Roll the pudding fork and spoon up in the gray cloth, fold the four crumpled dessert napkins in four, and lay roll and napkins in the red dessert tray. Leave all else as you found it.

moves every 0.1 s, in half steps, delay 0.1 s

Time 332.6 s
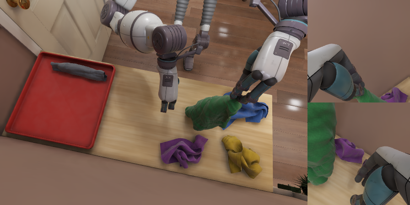C574 R519667303509600499486500401032t522532653i529584655m506584655e456671408 L559611288477590464532542585000t519451654i527440654m506441654e690602357

R495494504499500492500 L503492503498510501500e519490510
R495492504499500492500t500499500 L503492503498512501500e514490510
R496494506498502490500 L501492504500516500500
R494492507498502488500t500499500i500501500m500501500 L503492503500518500500
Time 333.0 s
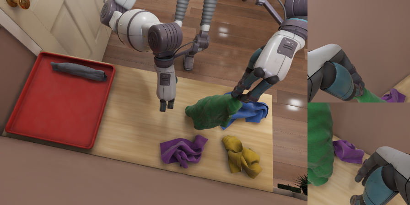C574 R518666304514599498486500401033t521531653i529585655m506585655e456672410 L560609289475590465538543582000t519451654i527440654m506441654e692600358

R494494507498502488500 L505492502500518500500
R493490505497500486500t500499500m500501500 L505490502500518500500
R493490505497500486500 L503488503500520500500
R492490507497500486500t500499500i500501500m500501500 L503488503498522501500
